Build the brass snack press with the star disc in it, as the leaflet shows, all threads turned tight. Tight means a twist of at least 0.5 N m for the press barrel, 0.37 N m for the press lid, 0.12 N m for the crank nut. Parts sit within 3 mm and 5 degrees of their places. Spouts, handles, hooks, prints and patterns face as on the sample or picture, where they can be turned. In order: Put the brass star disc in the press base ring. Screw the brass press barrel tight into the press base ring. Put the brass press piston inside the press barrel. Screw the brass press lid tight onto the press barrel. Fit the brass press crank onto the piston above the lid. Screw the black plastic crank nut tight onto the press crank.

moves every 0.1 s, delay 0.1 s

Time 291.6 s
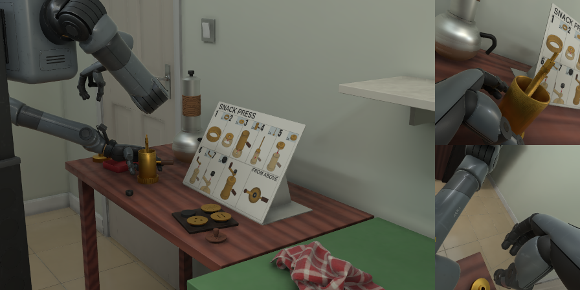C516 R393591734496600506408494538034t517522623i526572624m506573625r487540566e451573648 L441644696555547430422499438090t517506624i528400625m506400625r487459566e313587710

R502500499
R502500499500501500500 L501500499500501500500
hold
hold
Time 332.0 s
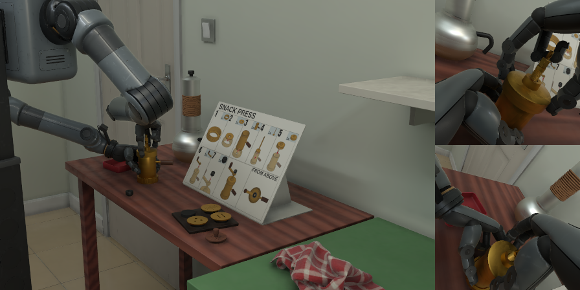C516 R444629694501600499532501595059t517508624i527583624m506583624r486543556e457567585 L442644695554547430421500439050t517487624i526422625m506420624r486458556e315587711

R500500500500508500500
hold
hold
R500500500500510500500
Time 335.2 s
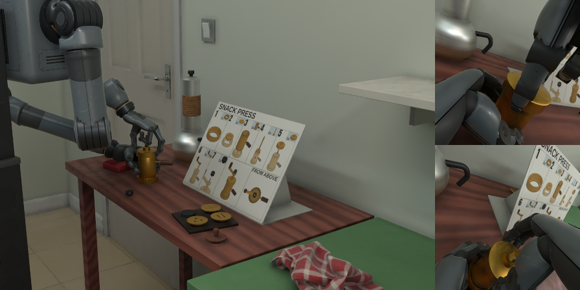C516 R443629694501600499598499480058t513508623i527583624m506584625r486543556e417592610 L442644694553547429420500440050t517487624i526422625m506420625r486458556e315587712

hold
Rt507534494i499483498m500483496
Rt502512500i500494500m500494500
Rt499500500i500501500m500501500
Rt500499500i500501500m500501500
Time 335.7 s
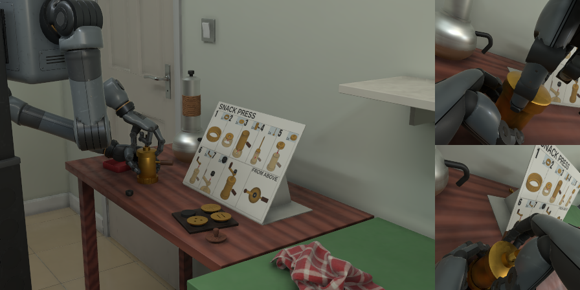C516 R443629694501600499598499479060t514507624i527583625m506585625r486543556e417592610 L442644694553547429420500440050t517487624i526422625m506420625r486458556e315587712

Rt500499500i500502500m500501500
Rt500499500i500502500m500502500
R500500500t501495500i500505500m500505500r500499502
Rt502491500i501511500m500510500r500499505
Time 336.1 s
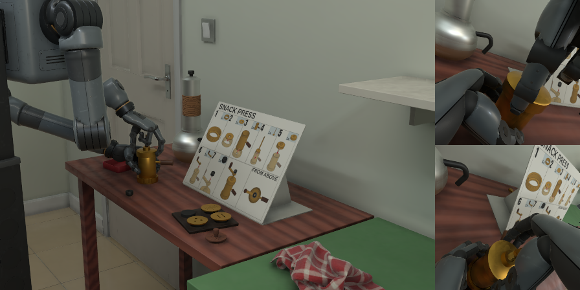C516 R443629694501600499598499479066t513505623i527586625m506587625r486543556e417592610 L442644694553547430420500440050t517487624i526422625m506420625r486458556e315587711

Rt503494500i501508500m500508500r500499505
Rt502498500i500502500m500503500r500499505
Rt501501500m500499500r500499505 Lt505457487i499523495m499522493
Rt501501500r500499504 Li499523495m499522493
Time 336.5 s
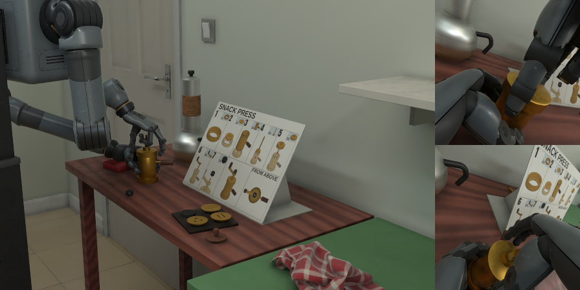C516 R443629694501600499598499479080t516498624i528594625m506595625r487541563e417592611 L442644694554547430420500439050t517487624i526422625m506420625r486458556e315587711

R500500500500498500500t501501500r500499503 Li499523495m499522493
R500500500500489500500 Li499523495m499522493
R500500500500477500500 Li499523495m499522493
R500499500500465500500e532491469 Li499523495m499522493
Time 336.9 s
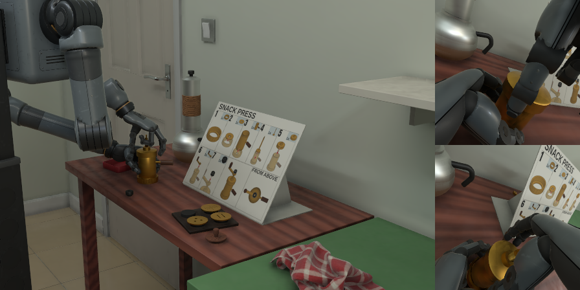C516 R443629694501600498600499495078t517500624i528594625m506594625r487540566e421591606 L442644694554547430420500439050t517487624i526422625m506420624r486458556e315587711

R500499500500456500500 Li499523495m499522493
R500500500500451500500 Li499523495m499522493
R500500501500450500500e547471464 Li499523495m499522493
R500500501500451501500 Li499523495m499522493
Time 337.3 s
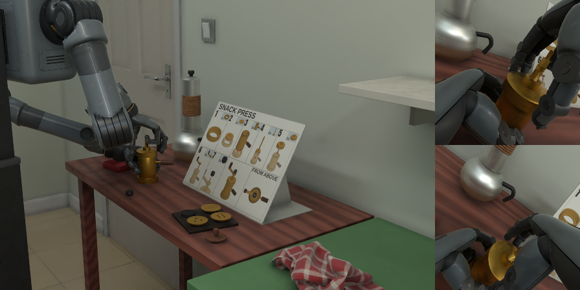C516 R443629694501600498585500552078t517500624i528594625m506594625r487540566e434585594 L442644694554547430420500439050t517487624i526422625m506420624r486458556e315587711

R500499501500451501500e550460478 Li499523495m499522493
R499499500501450501500 Li499523495m499522493
R500499500501452501500 Li499523495m499522493
R500500500501460501500 Li499523495m499522493
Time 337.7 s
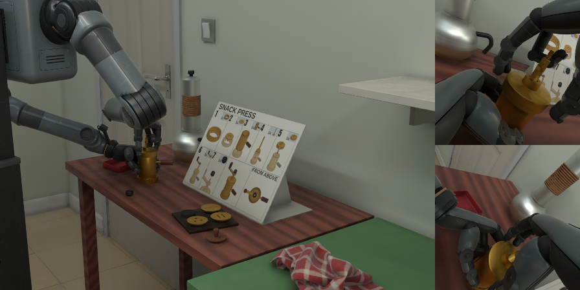C516 R443629694502600498529501596078t517500624i528594625m506594625r487540566e455569585 L442644694554547430420500439050t517487624i526422625m506420624r486458556e315587711

R500499501500470501500 Li499523495m499522493
R501499501500483500500 Li499522495m499522493
Li499522495m499522493
Li499522495m499522493
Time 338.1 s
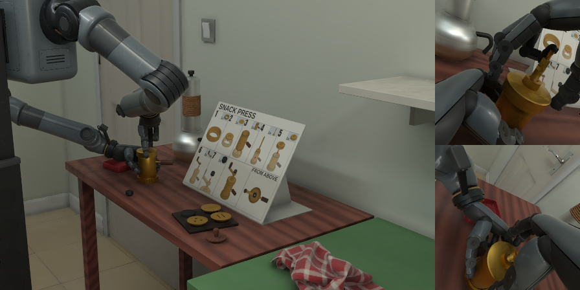C516 R444628694502600499492501600078t517500624i528594625m506594625r487540566e468556587 L442644694554547430420500439050t517487624i526422625m506421624r486458556e315587711

Li499523495m499522493
Rt500503500i500498500m500498500 Li499523495m499522493
Rt500505500i500495500m500496500 Li499523495m499522493
R499500500500500501500t500505500m500496500 Li499522495m499522493
Rt500505500i500495500m500495500 Li499522495m499522493
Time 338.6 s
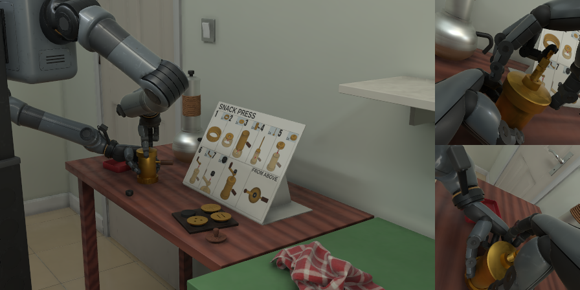C516 R444628694501600499493501600071t517503624i528590625m506592625r487540566e468556587 L442644694554547430420500439050t517487624i526422625m506420624r486458556e315587711

Rt500505500i500495500m500495500 Li499523495m499522493
Rt500499500i500495500m500495500 Li499523495m499522493
R500500500500502500500t500499500i500495500m500495499 Li499523495m499522493
R500500500500510500500i500495500m500495499 Li499522495m499522493
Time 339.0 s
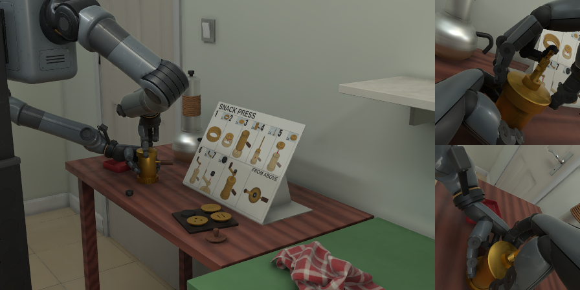C516 R444628694501600499493501600064t517504623i527585625m506586625r487540566e468556587 L442644694554547430421500439050t517487624i526422625m506420624r486458556e315587711

R500501500500519500500i500501500m500495500e483519494 Lt504457487i499522495m499522493
R501501500500523499500t501508501i500497500m500497500 Li499522495m499522493
R501500499500523499500t502526498i499489499m500490498r500500498 Li499523495m499522493
R500500499500520500500t503541493i499481497m500482495r500500497 Li499523495m499522493
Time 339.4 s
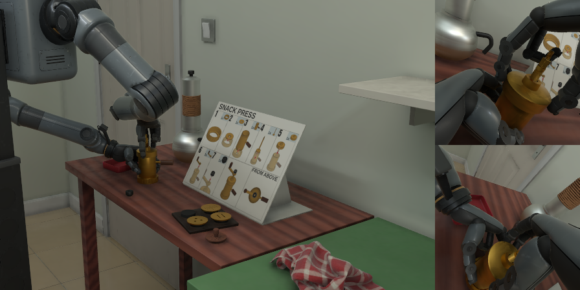C516 R444629694501600499523501597060t515506624i527582625m506584625r487540566e459565585 L442644694554547430421500439050t517487624i526422625m506420624r486458556e315587711

R500500500500515500500t505544491i498479497m500478494r500500497 Li499523495m499522493
R501500500500509500500t508544489i498477496m500475493r500500497 Li499523495m499522493
Rr500500497 Lt506458488i499523495m499522493
Rt510544489r500500497 Li499523495m499522493
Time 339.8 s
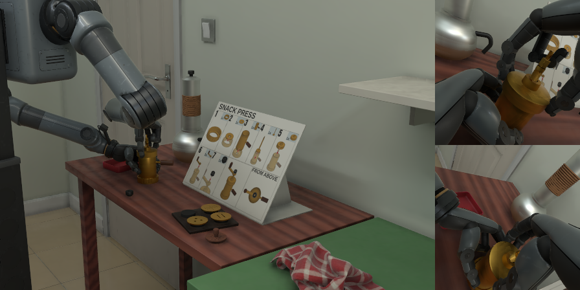C516 R443629694500600499536500593058t512508623i527581625m506584624r487540562e455569584 L442644694553547429420500440050t516487623i526421625m506420625r486458556e315587712

Rr500500497 Li499523495m499523493
R501500500500502499500 Li499523495m499522493
R501500500500508499500t510544489r500501498 Li499523495m499522493
R500500500499515500500 Li499523495m499523493
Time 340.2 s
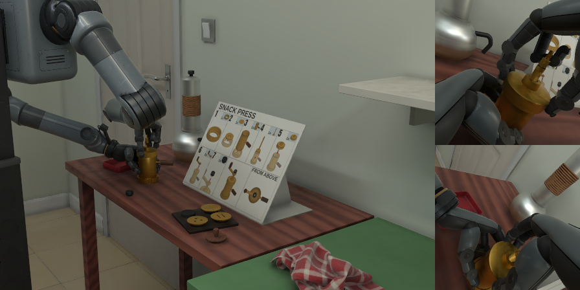C516 R443629694501600499538500593058t513508623i527581625m506583624r487540559e455569585 L442644694553547429420500440050t516487623i526421625m506420625r486458556e315587712

R501500499499518500500 Li499523495m499523493
R501500499500519500500t513544489r500501499 Li499524494m499523492
R501500499500517500500e485512506 Li499524494m499524492
R501500499499514500500t517544490r500501499 Lt509460488i499524494m499524491
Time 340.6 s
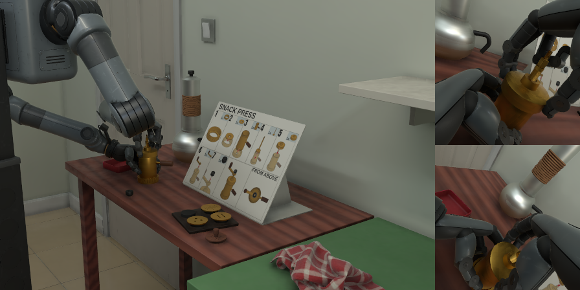C516 R443629694500600500559500581058t509508623i527581625m506584624r487542557e447576586 L442644694552547428419499441049t514486623i526421625m506419625r486458556e316587713

R501500499499509500500 Li499524494m499525491
Rt518545489r500501499
hold
Rt520545489
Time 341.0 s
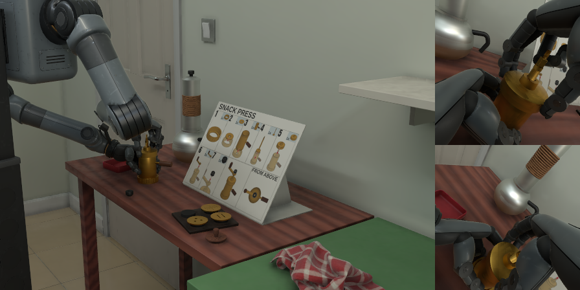C516 R443629695500600499562500578058t509508623i527581625m506583624r486543556e446577587 L442644693551547428418499442049t514485623i526421625m506419625r486458556e316586714

Rt515534495i498484498m499481496
Rt505512500i499494500m500493499
Rt499500500i500501500m500501500 Lt511460489i499524494m499525491
R501500498t500499500i500501500m500501500
Rt501499500i500501500m500502500 Lt509459488i499523495m499524492
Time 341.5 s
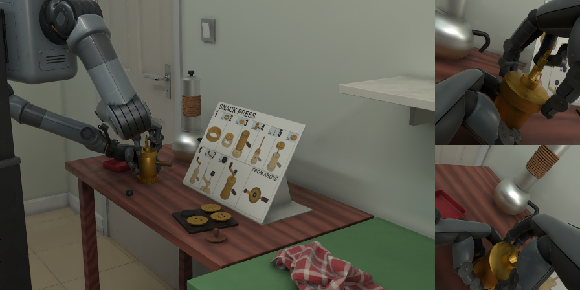C516 R443629694501600499563500578060t508506623i527583625m506584625r486543556e446577587 L442644694551547428419500442049t516486623i526422625m506419625r486458556e316586714

Rt501498500i500501500m500503500 Lt507457487i499522495m499522493
Rt502495500i500504500m500506500r500499502 Li499522495m499521493
R499500500500501500500t505492500i501511500m500510500r500499505 Li499522495m499522493
Rt506494500i501511500m500509500r500499505 Li499522495m499522493
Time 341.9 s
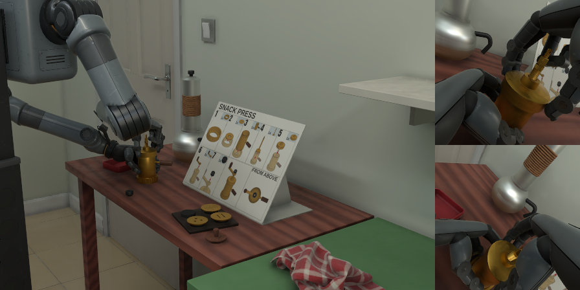C516 R443629694500600499565501576067t509504623i527586625m506588625r486543557e445577587 L442644694553547429420500440049t518487624i526422625m506421624r486458556e315587712

Rt505498501i500505500m500504500r500499505 Li499522495m499522493
Ri500499500m500499500r500499505 Li499522495m499522493
Rt502502501r500499504 Li499522495m499522493
Rr500499503 Li499522495m499522493
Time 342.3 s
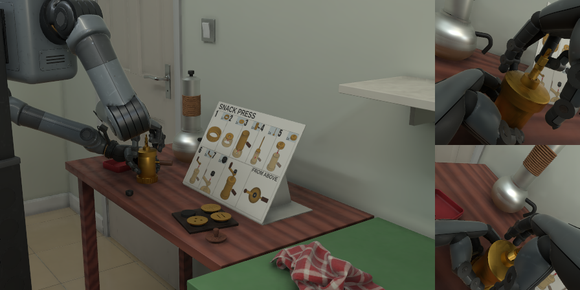C516 R443629694500600499565501576080t516498624i528595625m506595625r487541564e445577587 L442644694554547430420500440049t518487624i526422625m506421624r486458556e315587711

Rt501501500 Li499522495m499522493
Lt506457487i499522495m499522493
R500499500 Lt504467493i500516497m499516496
R500494500 Lt501488499i500506499m499506499
R500486500 Lt500501500i500499500m500499500
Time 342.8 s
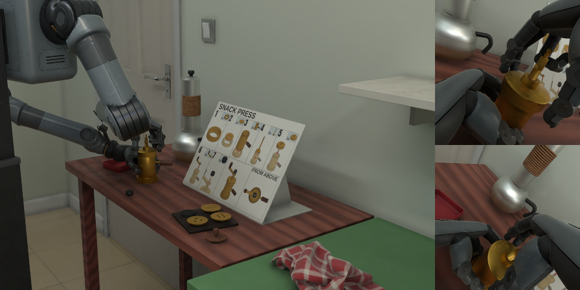C516 R443629694500600499565501576077t517500624i528594625m506594625r487540566e445577587 L442644694554547430420500439050t518488624i526422625m506421624r486458556e315587711

R500473500 Lt501501500
R501464500500499499500 Lt501501500i500498500m500498500
R507470498499495499500 Lt501501500i500498500m500498500
R515485496499491498500 Lt500505499i501494500m500495500r500501502
